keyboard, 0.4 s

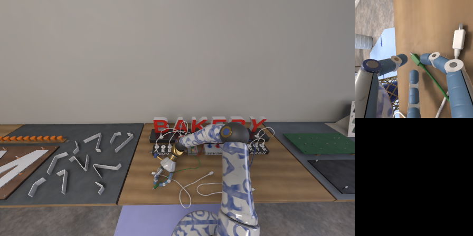R -111 683 340, -53 66 -53, 46 75 47, 26, tips 0 -21 147, 18 10 146, -18 11 146. Base. Camera 716, 0 58 82, 100 0 0

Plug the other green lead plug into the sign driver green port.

> a7 f12 s6
